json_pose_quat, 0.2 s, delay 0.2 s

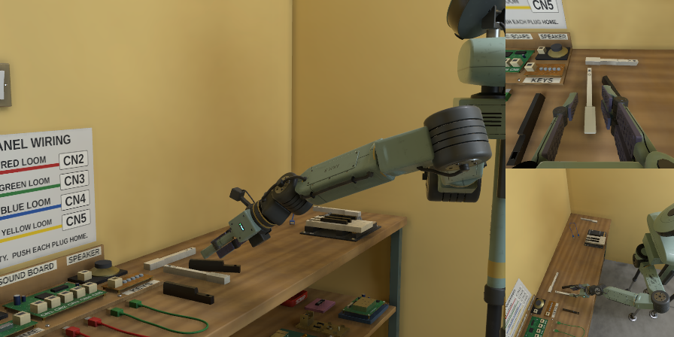R 738 142 76, 78 -22 -59, -28 -96 0, 40. Base. Camera 315 1402 440, 25 -96 -14, -97 -26 0
{"arm": {"position": [0.738, 0.142, 0.076], "rotation": [0.062, 0.882, -0.126, 0.450], "gripper": 0.040}, "base": [0.000, 0.000, 0.000]}

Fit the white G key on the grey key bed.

{"arm": {"position": [0.738, 0.141, 0.045], "gripper": 0.032}}
